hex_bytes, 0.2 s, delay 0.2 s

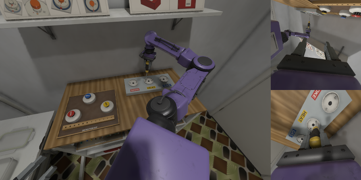R 97 428 621, 0 100 0, -86 0 51, 30. L -344 451 10, 46 6 89, -89 1 46, 60. Base. Head -62 49. Camera 645, 0 76 65, 100 0 0

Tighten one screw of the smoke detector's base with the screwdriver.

7A17747FE7F9803670C838008008008008008005B8800800800800800
